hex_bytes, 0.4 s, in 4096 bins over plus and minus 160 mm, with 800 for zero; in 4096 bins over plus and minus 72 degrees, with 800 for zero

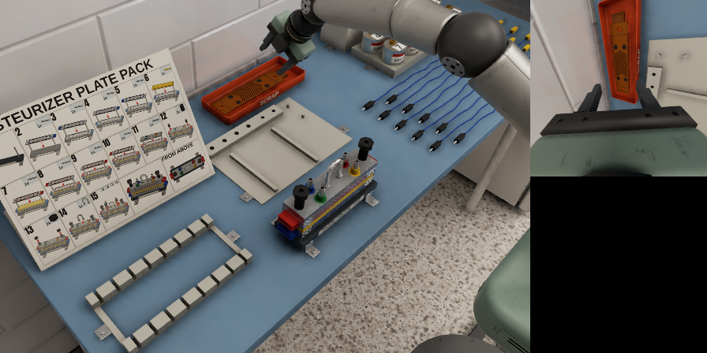R 48 707 1051, -38 85 37, 60 53 -60, 63. Base. Camera 1724, 3 73 68, 100 -4 0

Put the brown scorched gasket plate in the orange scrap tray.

7FE7FB78B8008008006CF800800800
